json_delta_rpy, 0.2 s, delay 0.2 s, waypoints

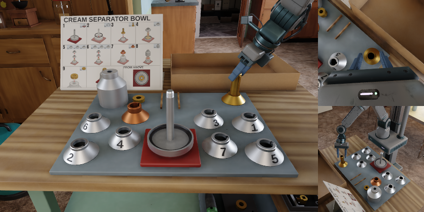R 634 91 109, 34 37 -87, 73 -68 0, 52. Base. Camera -69 308 393, 87 5 -50, 5 -100 -3

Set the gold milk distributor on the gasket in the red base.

{"arm": {"position": {"x": -0.3, "y": -0.1, "z": -2.2}, "rotation": {"roll": 0.0, "pitch": 0.1, "yaw": 0.6}}, "base": {"forward": -0.2, "left": 0.0, "turn_left": 0.0}}
